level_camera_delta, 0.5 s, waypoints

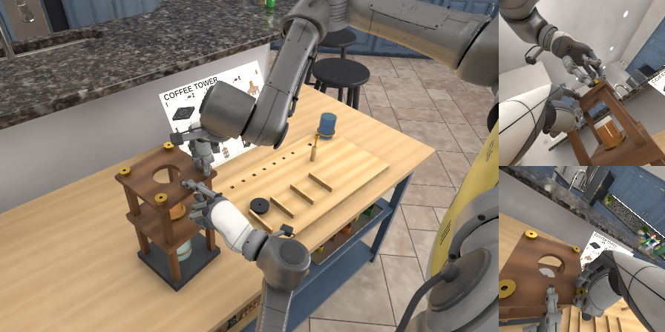R -87 514 595, -1 100 -1, -37 1 93, 15, tips 16 36 134, 25 65 134, 7 68 135, -11 44 65. L -105 585 524, -75 49 44, 42 87 -24, 0, tips 27 -85 102, 31 -119 131, 5 -44 70, -11 -40 63. Base. Camera 836, 2 65 76, 100 -2 0

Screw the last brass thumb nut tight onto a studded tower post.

R500500499501489499506t500497499i500505500m499504500r500500501 L499505500498500499500t500500500i498521506m500500499r500500500 B500500500
